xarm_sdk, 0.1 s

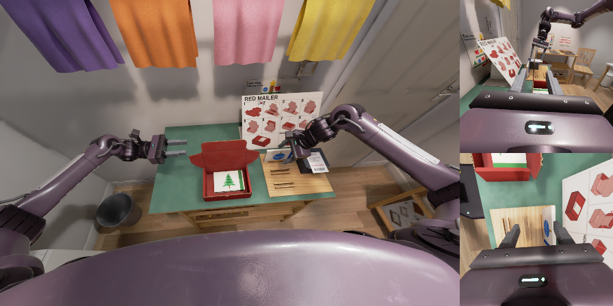R 483 -277 1016, 19 32 -93, 98 0 21, 70. L 492 144 1100, 0 -100 0, -100 0 0, 40. Base. Head -5 56. Camera 126 -7 1587, 55 -5 -83, -9 -100 0
right.set_servo_cartesian([482.7, -276.6, 1015.7, 167.5, -18.0, 94.2])
right.set_gripper_position(544)
left.set_servo_cartesian([492.1, 143.5, 1100.5, 148.1, -89.9, -58.1])
left.set_gripper_position(311)
base.move(0.0, 0.0, 0.0)
head.move(-4.9, 56.0)

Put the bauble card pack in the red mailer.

right.set_servo_cartesian([527.6, -297.2, 1015.5, 167.5, -17.6, 94.1])
left.set_servo_cartesian([492.1, 143.7, 1100.5, 175.4, -90.0, -85.5])
